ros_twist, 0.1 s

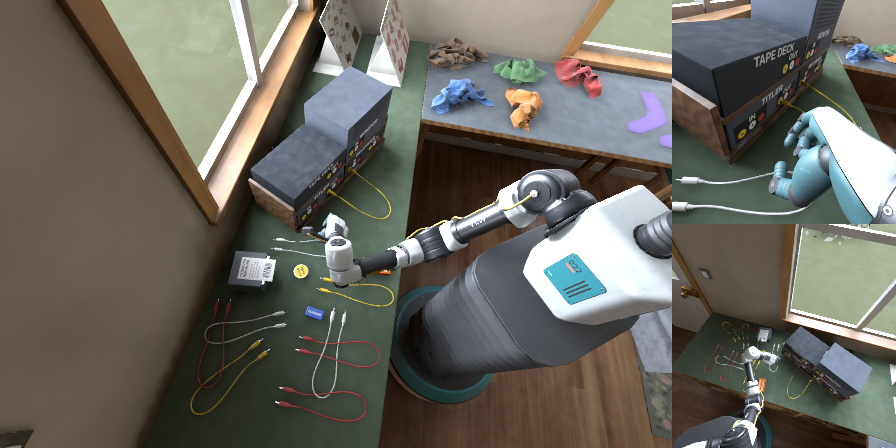R 455 -468 123, 27 -40 -88, -72 -69 9, 11, tips 17 29 107, 17 66 108, 6 44 74, -10 40 66, -22 39 60. Base. Camera 631 -18 1054, -22 -43 -88, -92 40 3

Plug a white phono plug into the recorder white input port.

twist: {linear: {x: 0.000, y: 0.000, z: 0.000}, angular: {x: 0.00, y: 0.00, z: 0.00}}
gripper: {position: 0.011}
thumb: {thumb_x: 0.000, thumb_y: 0.000, thumb_z: 0.000}
index: {index_x: 0.000, index_y: 0.000, index_z: 0.000}
middle: {middle_x: 0.000, middle_y: 0.000, middle_z: 0.000}
ring: {ring_x: 0.000, ring_y: 0.000, ring_z: 0.000}
little: {little_x: 0.000, little_y: 0.000, little_z: 0.000}
cmd_vel: {linear: {x: 0.118, y: 0.058}, angular: {z: 0.01}}
